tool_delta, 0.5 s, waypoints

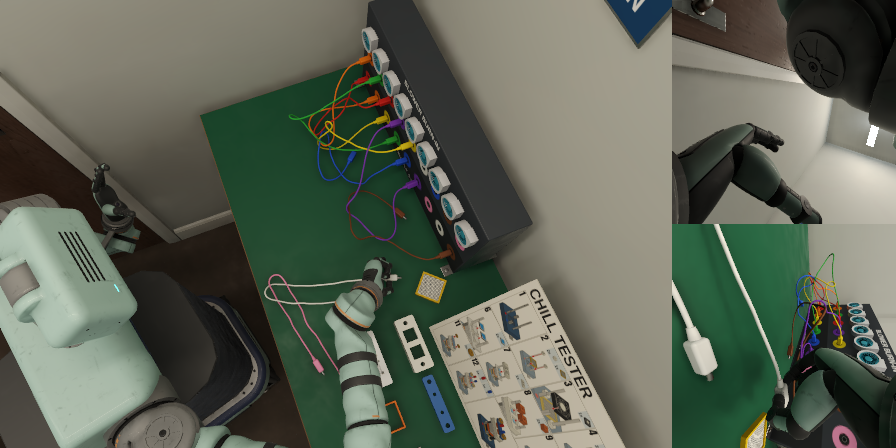R 121 1029 216, 64 77 5, -7 0 100, 3, tips 15 27 90, 15 48 92, 6 37 53. L -433 874 352, 68 -72 -13, 45 55 -70, 81, tips 13 10 103, 18 -89 104, 3 -90 105. Base. Camera 1875, 0 95 31, 100 0 0

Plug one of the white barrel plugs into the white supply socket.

R445583537478501474497t503517490i504484489m500500499 L499500500500500500500t500500500i500500500m500500500 B500500500
